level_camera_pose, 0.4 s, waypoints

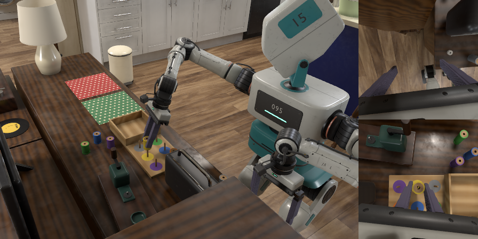R -106 814 1058, -31 94 -15, -42 0 91, 33. L 308 787 700, 0 100 0, -61 0 79, 128. Base. Camera 1659, 2 55 83, 100 -3 0
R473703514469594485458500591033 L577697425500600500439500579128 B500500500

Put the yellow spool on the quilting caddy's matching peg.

R473709514469594486458500591027
